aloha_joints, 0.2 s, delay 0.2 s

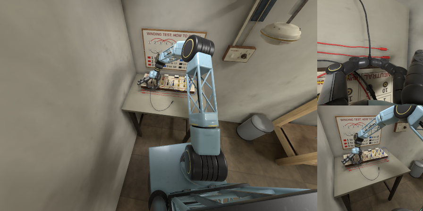R joints 8 56 23 77 8 67 -76, 771 188 42, -33 41 -85, 24 91 34, 2, tips 0 -15 158, 30 121 160, 0 10 161, -30 127 155. Torso joints 445. Base. Camera 12 195 787, 58 -7 -81, -12 -99 0
[0.144, 0.979, 0.403, 1.339, 0.148, 1.167, -1.328, 0.01, 0.000, -0.015, 0.158, 0.030, 0.121, 0.160, 0.000, 0.010, 0.161, -0.030, 0.127, 0.155, 0.445, 0.000, 0.000, 0.000]

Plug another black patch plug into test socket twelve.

[0.182, 0.880, 0.415, 1.494, 0.164, 0.910, -1.355, 0.00, 0.000, -0.001, 0.149, 0.030, 0.123, 0.159, 0.000, -0.014, 0.145, -0.030, 0.126, 0.155, 0.445, 0.000, 0.000, 0.000]
